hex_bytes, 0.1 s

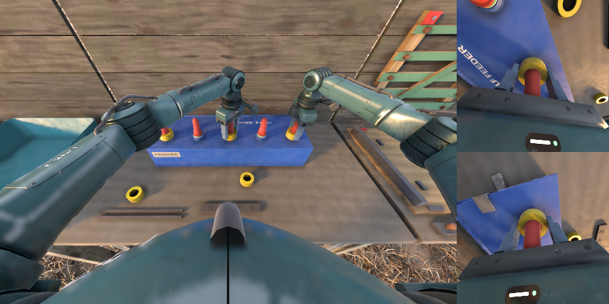R 266 401 473, -1 100 1, -3 1 -100, 54. L 8 401 471, -2 100 1, -65 0 -76, 55. Base. Head 0 48. Camera 554, 0 74 67, 100 0 0

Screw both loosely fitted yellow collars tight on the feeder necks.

8017FF8058007EDA828D38028048017EE80C9CF8D9800800800800800
